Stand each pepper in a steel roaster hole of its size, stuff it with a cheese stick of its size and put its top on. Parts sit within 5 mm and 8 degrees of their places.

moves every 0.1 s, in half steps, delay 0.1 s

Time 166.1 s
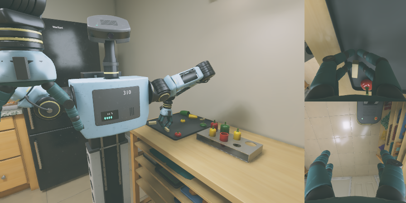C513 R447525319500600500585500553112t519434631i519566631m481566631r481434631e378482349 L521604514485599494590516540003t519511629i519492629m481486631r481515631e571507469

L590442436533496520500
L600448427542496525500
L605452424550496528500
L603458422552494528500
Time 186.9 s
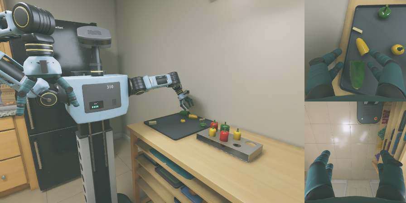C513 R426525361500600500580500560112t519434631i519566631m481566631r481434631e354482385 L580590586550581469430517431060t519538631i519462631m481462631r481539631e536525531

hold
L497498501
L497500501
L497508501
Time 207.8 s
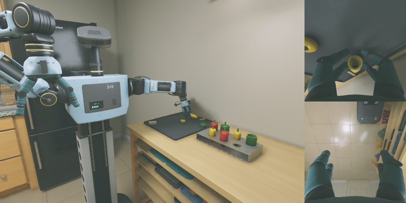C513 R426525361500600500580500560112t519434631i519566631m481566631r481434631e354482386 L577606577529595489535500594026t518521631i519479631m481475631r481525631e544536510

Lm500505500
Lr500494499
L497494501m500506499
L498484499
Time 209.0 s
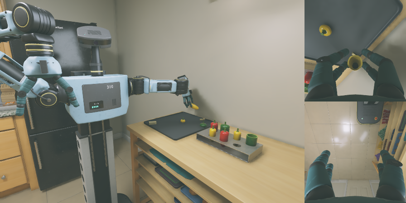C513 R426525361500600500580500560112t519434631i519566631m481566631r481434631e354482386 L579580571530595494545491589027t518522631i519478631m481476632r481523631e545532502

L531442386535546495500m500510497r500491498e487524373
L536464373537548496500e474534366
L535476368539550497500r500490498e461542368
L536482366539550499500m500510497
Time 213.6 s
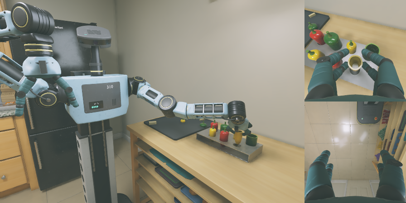C513 R425525361500600500580500560112t519434631i519566631m481566631r481434631e354482386 L613583443546566560580500440027t518522631i519478631m481478631r481523631e520551447

L490526492
L496532501r500481494
L499534504500500500500
L499532504m500519493
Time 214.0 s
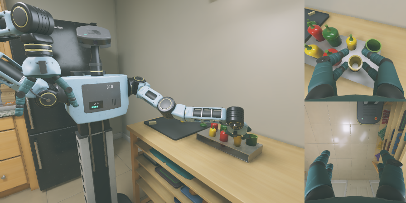C513 R425525361500600500580500560112t519434631i519566631m481566631r481434631e354482386 L611588442547564561580499440027t518522631i519478631m481478631r481523631e519553447

L497528503
L497524503
L497518503t500503500i500497500m500517494r500483494
L499512502t500509500i500491500m500510495r500490495
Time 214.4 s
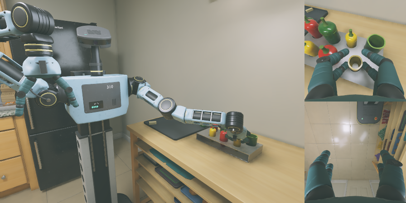C513 R425525361500600500580500560112t519434631i519566631m481566631r481434631e354482386 L611593442547564561580499440027t518522631i519478631m481478631r481523631e520554448

Lm500508496r500491496
Lm500507496r500493496
Lm500506497r500494497
L497498503m500505498r500495498
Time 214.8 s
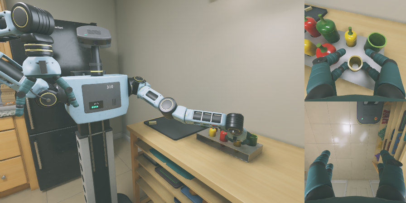C513 R426525361500600500580500560112t519434631i519566631m481566631r481434631e353482386 L612594442547564561580499440044t518530631i519470631m481477630r481524630e521553449

Lm500503499r500496499
Lm500502499r500497499
Lm500501500r500498500
Lm500501500r500499500
Lm500499500r500501500
Lm500499500r500502500
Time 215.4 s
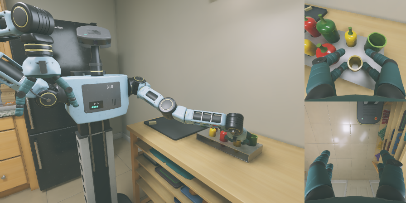C513 R425525361500600500580500560112t519434631i519566631m481566631r481434631e354482386 L612594442547564561580499440045t518531631i519470631m481475630r481525630e521554449

Lm500498501r500503501
Lm500497501r500504501
Lm500496501r500504501
Lm500496501
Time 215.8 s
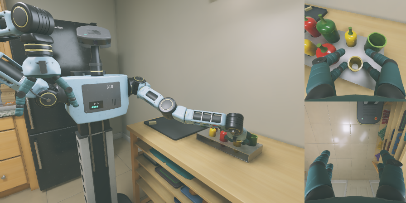C513 R425525361500600500580500560112t519434631i519566631m481566631r481434631e354482386 L612594442547564561580499440045t518531631i519470631m481472630r481528631e521554449

Lr500502500
hold
L497492503r500501500
L497480503
L497460503
L497440503t500499500i500501500m500501500r500499500
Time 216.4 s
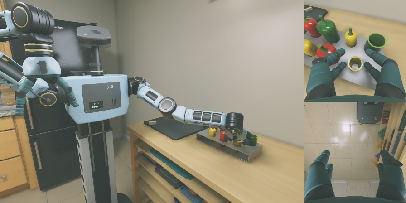C513 R426525361500600500580500560112t519434631i519566631m481566631r481434631e354482386 L611593442547564561580499440045t518531631i519470631m481470631r481530631e520554448

L497416508500502500500t500489500i500511500m500511500r500489500
L497394516500504500500t500497499i500505499m500506499r500495499
L497390533499506502500t500496500i500504500m500505500r500496500e484492484
L494400549499508504500t500496500i500505500m500505500r500496500e483502488
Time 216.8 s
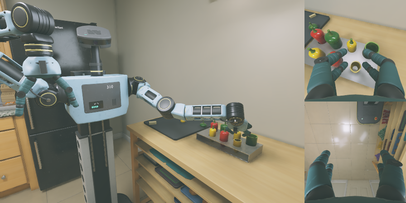C513 R426525361500600500580500560112t519434631i519566631m481566631r481434631e354482386 L611581443547564560579499439033t518524631i519475631m481476631r481524631e518552445

L494426572499512504500t500496501i500504501
L493456595498514506500t500496500i500504500
L492486616498518506500i500503499m500504499r500497499
L490510628498520506500t500495499i500507498m500507498r500493499
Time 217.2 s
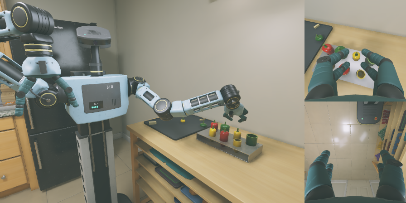C513 R425525361500600500580500560112t519434631i519566631m481566631r481434631e354482386 L611567453550566556575500434026t518521631i519479631m481480631r481521631e514554443

L490526634498522506500t500498499i500503499m500503499r500498499
L489536636496522505500t500496499i500506499m500505499r500495499
L490538638498522506500t500501501i500497501m500496501r500502501
L490536638499524504500m500496501
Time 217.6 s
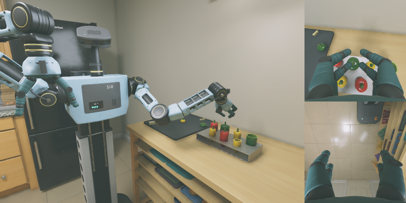C513 R425525361500600500580500560112t519434631i519566631m481566631r481434631e354482386 L609570475554570547566501425018t518518630i519483630m481484630r481517630e510562445

L488536638499524504500
L489536636499524504500i500498501
L489536636499524504500e527534552
L489536636499524502500
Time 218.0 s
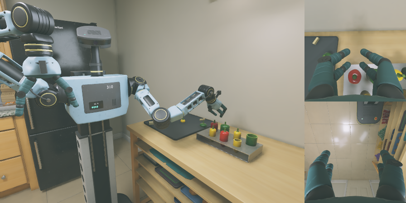C513 R425525361500600500580500560112t519434631i519566631m481566631r481434631e354482386 L608576498558572538554501416022t518519631i519481631m481481631r481519631e511568450

L489536636500524500500
L487536635498524499500
L487536635498524499500
L487534635498524499500e547506573
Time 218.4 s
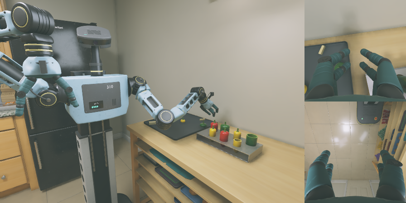C513 R426525361500600500580500560112t519434631i519566631m481566631r481434631e354482386 L606583521563572529541501409023t518519631i519480631m481481631r481519631e517573461

L488534633501522498500e557482562
L488534631501520498500e566458555
L487534623501516498500e560458559
L488530608500510500500e545472566
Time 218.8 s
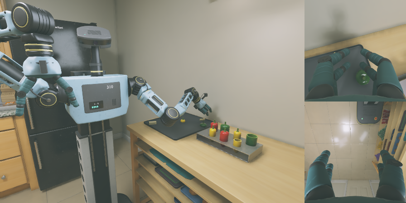C513 R426525361500600500580500560112t519434631i519566631m481566631r481434631e354482386 L605589544566572520528500404023t518519631i519480631m481481631r481519631e526572473

L489524585
L491516563500502500500
L493508538
hold
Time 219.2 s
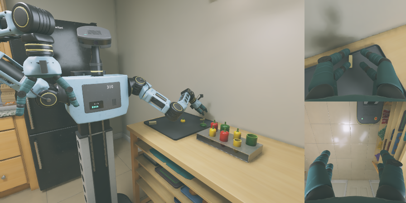C513 R426525361500600500580500560112t519434631i519566631m481566631r481434631e354482386 L603594560567572516524499403023t518519631i519480631m481481631r481519631e532569484

hold
hold
hold
hold
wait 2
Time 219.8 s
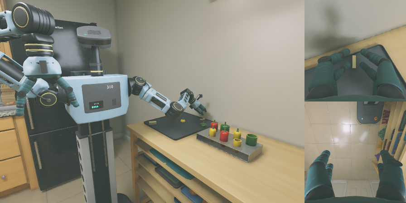C513 R426525361500600500580500560112t519434631i519566631m481566631r481434631e354482386 L603595562568572516524500403023t518519631i519480631m481481631r481519631e533569486

L498500499
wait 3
L497506501
L496518501
L495536502500498500500
L494548506
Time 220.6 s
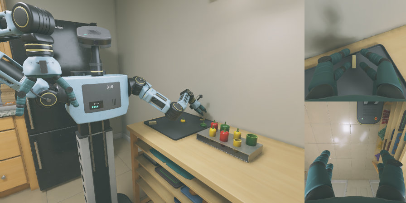C513 R426525361500600500580500560112t519434631i519566631m481566631r481434631e354482386 L603596562568572516524500403023t518519631i519480631m481481631r481519631e532569485

L495550507502498501500
L494546504
L496534501e498504495
L498524499e502498494
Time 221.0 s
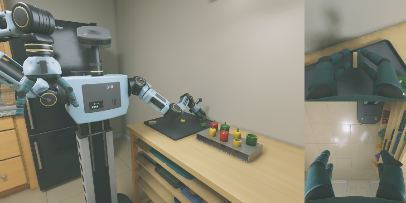C513 R426525361500600500580500560112t519434631i519566631m481566631r481434631e354482386 L602604563567572517524500403023t518519631i519480631m481481631r481519631e531572486

L498512499
hold
hold
Lt500495500i500505500m500504501r500496501
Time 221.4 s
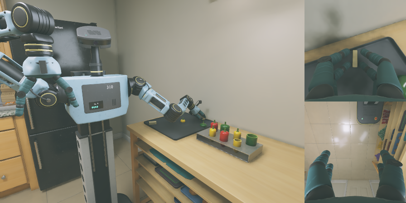C513 R425525361500600500580500560112t519434631i519566631m481566631r481434631e354482386 L602607562567572517525500403023t518519631i519480631m481481631r481519631e531571485

Lm500504500r500496500
Lt500494500i500505500m500505500
Lt500495500i500505500m500506500r500494500
Lt500497500i500504500
